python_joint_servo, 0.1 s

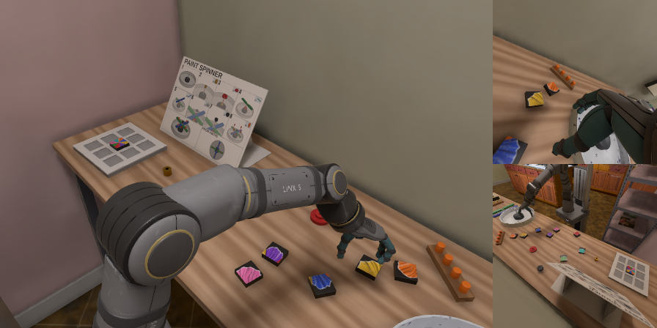R joints -29 13 -21 101 -30 43 62, 536 25 990, 0 0 -100, 83 -56 0, 64, tips 13 1 105, 18 78 105, 3 78 105. Torso joints 499. Base. Camera 85 -241 1556, 44 67 -60, 85 -53 2
arm.servo_j([-0.507, 0.228, -0.360, 1.756, -0.523, 0.759, 1.079])
arm.gripper.move(0.064)
arm.move_thumb(0.013, 0.001, 0.105)
arm.move_index(0.018, 0.078, 0.105)
arm.move_middle(0.003, 0.078, 0.105)
torso.move(0.499)
base.move(0.000, 0.000, 0.000)

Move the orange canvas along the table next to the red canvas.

arm.servo_j([-0.502, 0.241, -0.360, 1.744, -0.517, 0.756, 1.073])
arm.move_index(0.018, 0.079, 0.105)
arm.move_middle(0.003, 0.079, 0.105)
